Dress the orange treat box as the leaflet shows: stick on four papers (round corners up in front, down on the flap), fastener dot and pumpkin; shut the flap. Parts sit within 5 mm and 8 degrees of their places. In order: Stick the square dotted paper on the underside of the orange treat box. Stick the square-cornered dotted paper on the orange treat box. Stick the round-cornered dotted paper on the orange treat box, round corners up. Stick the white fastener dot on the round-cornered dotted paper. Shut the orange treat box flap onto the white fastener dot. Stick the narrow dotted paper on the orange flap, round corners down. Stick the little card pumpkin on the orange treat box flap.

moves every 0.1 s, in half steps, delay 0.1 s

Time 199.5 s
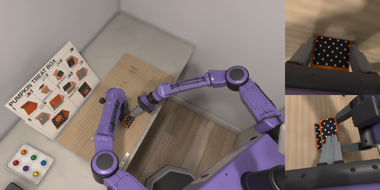C561 R507755354429560464430441539000e619681370 L495765354515598492548500588076e485687278

hold
L503500501500502500500
hold
hold
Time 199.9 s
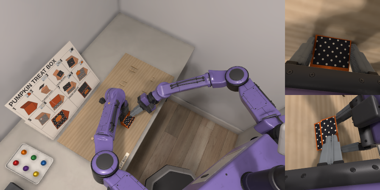C561 R507755354429560463429441539000e619681370 L495765354515598492548500588076e485687278

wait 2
R496506502502502499513
R500502500
L506500499
R501494502
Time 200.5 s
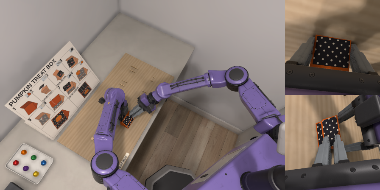C561 R507755354429561464429441539012e619681371 L495765354515598492548500588076e485687278

R507492510
R516490519
R529484533e534498510
R544480536
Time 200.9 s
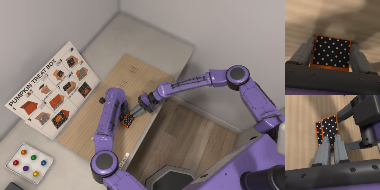C561 R508754355429561464429441539013e621680371 L495765354515598492549500587076e485687278

R560468533
R567460523
R547468510
R521484503
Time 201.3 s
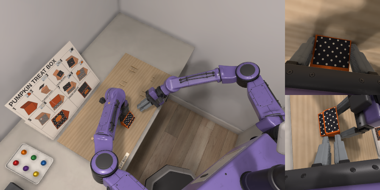C561 R519749362429561465430441539013e632677374 L496765354515598492549500587076e485687278

hold
hold
hold
hold
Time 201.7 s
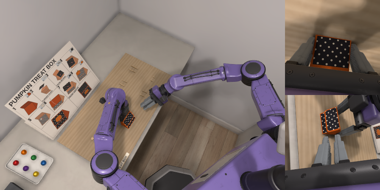C561 R521747362429561465430441539013e635675374 L496765354515598492549500587076e485687278

R504500505505492496540 L500500500500500500518
R508500512510484493540 L500498500
R511498519513476489540 L498484501
R515498522515472486540 L495466503
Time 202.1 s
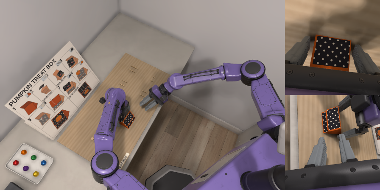C561 R522747363432563463427441534046e633674374 L496765354515598492549500587094e485687278

R518498523517468485539 L491446504e493480499
R517498525519468484500 L491434504500500500460e492474497
R517498525519466484500 L491428504500504500460e493470495
R517498525518468482500 L495434503500510500460e496470500
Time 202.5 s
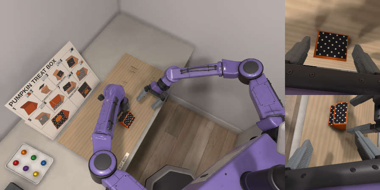C561 R525747367446573458417446513094e629671373 L494756354515599492549500587089e483683277

R517498525518468482500 L503454501503522501482e496480495
R518498527519468484500 L512478497504532503500e497492499
R518498527519466484500 L517492494505538502500e496500497
R518498527517468485500 L517500494505540502500e496506493
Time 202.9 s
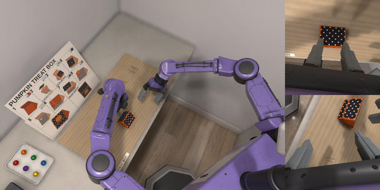C561 R528746372463583458412455488094e622669371 L494747355513599492559499581040e482679276

R518496527517468485500 L517502494505540502500
R518496527519468484500 L517502494506540504500
R517496530519468484500 L519502493506540504500
R517496530519468484500 L519502493506540504500
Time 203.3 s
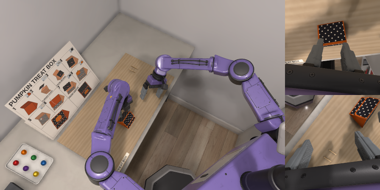C561 R531746377481590462413466464094e615667369 L498747354510599492578497562040e482680275

R517496530519468484500e467506487 L519500493505540502500
R517496530519468484500e469504486 L519500493505540502500
R518496529518468482500 L519502493505540502500
R517496530519468484500 L520502495504540505500
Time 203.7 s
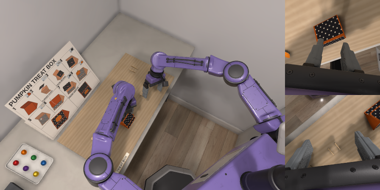C561 R535745383497596471420480443094e609667366 L501747352506600494592497539040e481680274

R515496526515472486500 L520502495504540505500
R511496522513476489500 L520500495506540504500e497512495
R509498514 L519500493505540502500
R504500505503494496500 L517500494505540502500
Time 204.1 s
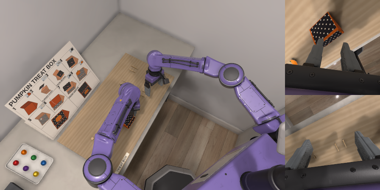C561 R537744388511598482431494428094e604667364 L505747351502600497599499513040e480681273

L516500497505536502500
R500500500 L514500497504528503500
L508500498503516501500
hold
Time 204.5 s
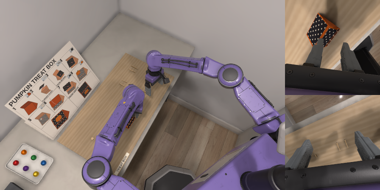C561 R538744389513598483433496426094e604667363 L508747351500600500599500490040e480683272

hold
hold
B500500504
B500500516
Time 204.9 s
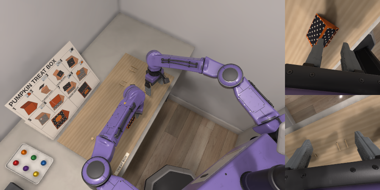C561 R538744389513598483433496426094e604667363 L508747350500600500599500487040e480683272

B500500533
R496498495 L498500496 B500500548
R493498495 L495500494 B500500559
B500500566
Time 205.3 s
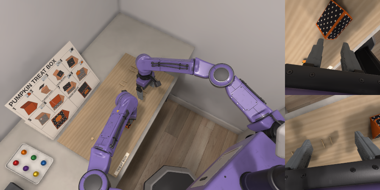C561 R523744381514598484442495419094e594667363 L498747340500600500600500498040e478683261

B500500569
L502500499 B501500565
B501500557
B501500545
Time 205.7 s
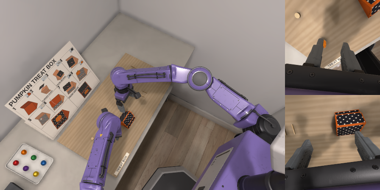C561 R499744363517598488459496409094e572667359 L483747317500600500598500518040e479683236

L502500504 B500500531
B500500514
R504500505 L504498505
hold
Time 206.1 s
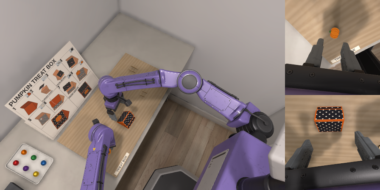C561 R491744354518598489466496406094e561667355 L478747307500600500597500526040e481683224

hold
hold
hold
hold
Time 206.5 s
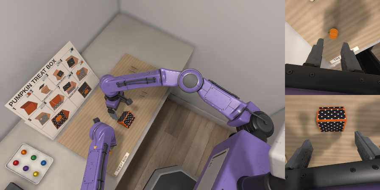C561 R491744356518598489466496406094e562667356 L478747308500600500597500525040e481683225

hold
hold
R500500500493460504500 L501518502
R500500500485420510500 L500538500500502500500
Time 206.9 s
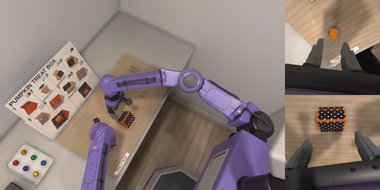C561 R491744356518598489467495406094e562667356 L478747308500600500597500525040e481683225

R500500500481394511500 L500560500
R500500500479390512500e506518508 L501570502500502500500
R500500500479388512500 L501568502
R501500502479390512500 L501556502500502500500
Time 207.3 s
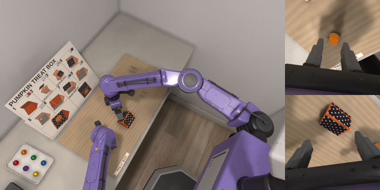C561 R491744355518598489533483407094e562669357 L478759309500600500597500524040e482687226

R500500500480390514500e507520510 L501540502e507522505
R502500499480390514500 L502532499e506522504
R502500499480390514500 L500520500
R500500500481390511500 L500514500
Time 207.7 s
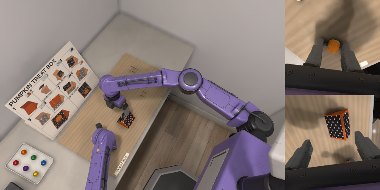C561 R491744355518598488587479456094e563673359 L479767309500600500597500524040e483692227

R500500500481388511500
R498500501479388512500e503522501
R498500501479390512500
R498502501480390514500
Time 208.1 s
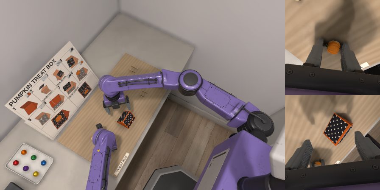C561 R491744355518598489595485529094e564676359 L479767309500600500597500524040e484692228

R500500500480390514500
R500500500481396511500e505518502
R501500502488430508500
hold
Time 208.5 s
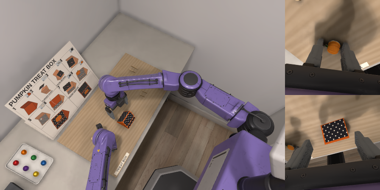C561 R491744355518598489555499584094e565679360 L479767309500600500597500524040e484692227

R498500501498494501500
hold
hold
L500502500500500500497
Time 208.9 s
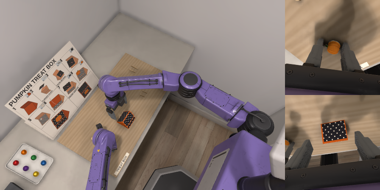C561 R491744355518598489549501587094e565680360 L479767309500600500597500524040e484692227

L500500500
hold
L500500500500500500497
hold
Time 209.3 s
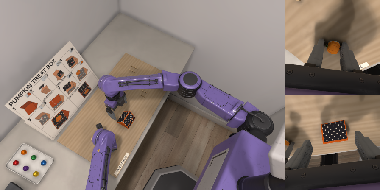C561 R491744355518598489549501587094e565680360 L479767309500600500597500524034e483692227

R502504499 L500498500500500500497
R506520499 L501498497
R511538499 L501496493500500500497
R516556497502500499500 L504496485
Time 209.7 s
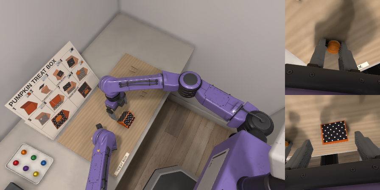C561 R492746355518598489549501587094e565681360 L479767308500600500597500524030e483692227

R517566494 L505498478
R516566492 L506500475
R513560494501500502500 L507502477
R509550496e507528501 L504502485
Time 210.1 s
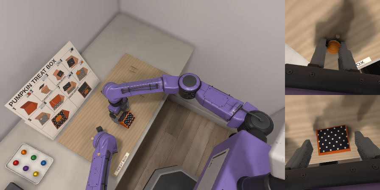C561 R495758354519598490549500587094e566685361 L480767305500600500597500524029e482691224

R508540498 L503504492
R505522497
R502508499 L500502500
hold
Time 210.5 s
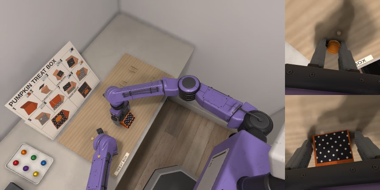C561 R496765354518598490549500587094e567690361 L480767303500600500597500524029e482691222

R500500500500500500497 L500500500500500500508
hold
hold
R500500500500500500497
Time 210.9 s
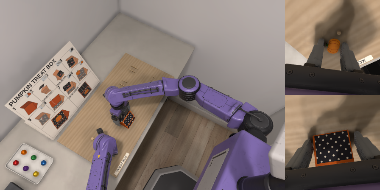C561 R496765354518598490549500587091e567690361 L480767303500600500597500524037e482691222

hold
R500500500500500500497
hold
R500500500500500500497
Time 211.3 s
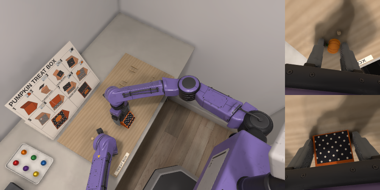C561 R496765354518598490549500587085e567690361 L480767303500600500597500524037e482691222

hold
R500500500500500500497
hold
R500500500500500500497
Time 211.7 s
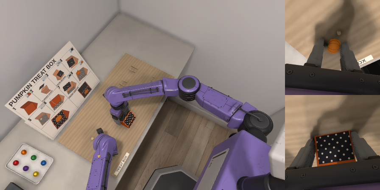C561 R496765354518598490549500587079e567690361 L480767303500600500597500524037e482691222

hold
R500500500500500500497
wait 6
L500500500500500500497
hold
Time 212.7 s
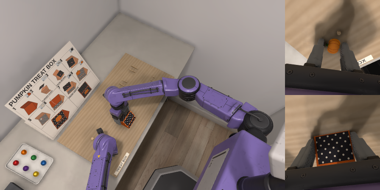C561 R496765354518598490549500587076e567690361 L480767303500600500597500524037e482691222

L500500500500500500497
hold
L500500500500500500497
hold
L500500500500500500497
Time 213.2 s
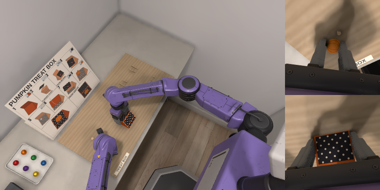C561 R496765354518598490549500587076e567690361 L480767303500600500597500524030e482691222

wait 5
R500498500500500500494 L500490500500500500494
L503476501
L506460504500504504500e496486497
R502500499 L513454509502508508500
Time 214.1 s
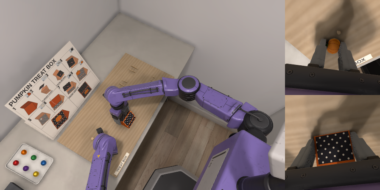C561 R496765354518598490549500587076e567690361 L480765303500600500597500524029e482690222

L527462518504516518500
L538474528505520524500
R500500500 L547484533505524529500
L548486534506526530500e507496537
